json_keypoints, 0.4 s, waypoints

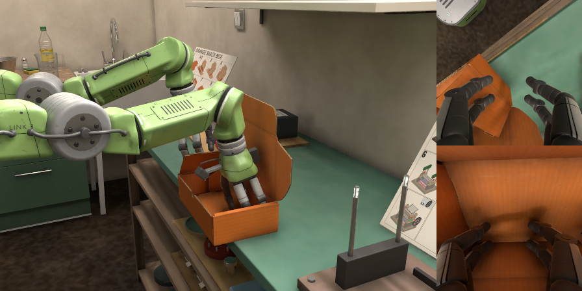R 597 -70 21, 21 0 -98, 2 100 1, 63, tips 18 -39 147, 18 40 146, -18 39 146, -18 -39 146. L 562 118 98, 23 -5 -97, 58 81 9, 56, tips 18 36 146, 18 -36 147, -18 -34 146, -18 36 147. Base. Camera 206 -845 470, 37 87 -32, 92 -39 -1
{"right": {"points": [571.4, -70.5, 138.7, 595.8, -111.7, 21.2, 597.8, -29.1, 21.7], "thumb": [18.4, -39.0, 146.5], "index": [18.4, 39.6, 146.1], "middle": [-18.4, 38.7, 146.4], "ring": [-18.4, -38.8, 146.4]}, "left": {"points": [534.5, 123.6, 214.8, 583.4, 148.5, 101.6, 539.9, 87.1, 94.5], "thumb": [18.4, 35.8, 146.4], "index": [18.4, -35.8, 146.8], "middle": [-18.4, -34.1, 146.2], "ring": [-18.4, 36.3, 146.8]}, "base": [0.0, 0.0, 0.000]}

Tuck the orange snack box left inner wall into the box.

{"right": {"points": [568.5, -71.4, 121.6, 592.7, -106.5, 4.5, 594.3, -39.0, 4.1], "thumb": [18.5, -34.4, 146.6], "index": [18.4, 30.6, 146.6], "middle": [-18.4, 39.3, 147.1], "ring": [-18.4, -38.5, 147.1]}, "left": {"points": [540.5, 105.7, 213.8, 559.5, 125.6, 94.4, 541.2, 79.2, 94.1], "thumb": [18.4, 24.1, 145.2], "index": [18.4, -21.8, 145.0], "middle": [-18.4, -20.6, 144.7], "ring": [-18.4, 22.3, 145.0]}, "base": [-0.1, 0.0, 0.000]}
